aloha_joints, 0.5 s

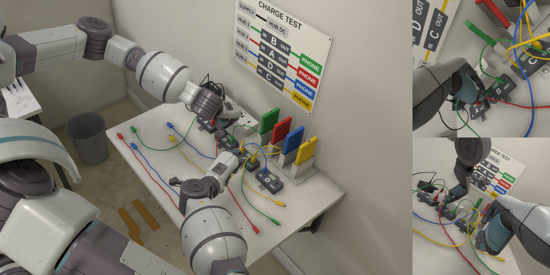R joints 59 57 -88 123 -29 -54 96, 608 -129 900, 56 15 -82, 79 20 57, 10, tips 24 37 133, 26 80 135, 9 54 93. L joints 81 29 -95 95 27 -83 68, 731 80 870, 2 38 -93, -100 4 0, 0, tips 24 -51 152, 27 -72 154, 9 -54 93. Torso joints 543. Base. Camera 73 -696 1882, 41 55 -73, 80 -60 0
[1.422, 0.500, -1.659, 1.657, 0.474, -1.444, 1.179, 0.00, 0.024, -0.051, 0.152, 0.027, -0.072, 0.154, 0.009, -0.054, 0.093, 1.022, 0.991, -1.537, 2.140, -0.501, -0.945, 1.683, 0.09, 0.024, 0.037, 0.133, 0.026, 0.080, 0.135, 0.009, 0.054, 0.093, 0.543, 0.000, 0.000, 0.000]

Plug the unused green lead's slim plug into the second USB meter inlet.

[1.409, 0.491, -1.660, 1.639, 0.466, -1.453, 1.198, 0.00, 0.027, -0.061, 0.149, 0.028, -0.065, 0.152, 0.009, -0.054, 0.093, 1.027, 0.990, -1.535, 2.141, -0.497, -0.946, 1.679, 0.08, 0.024, 0.037, 0.133, 0.026, 0.080, 0.135, 0.009, 0.055, 0.092, 0.542, 0.000, 0.000, 0.000]
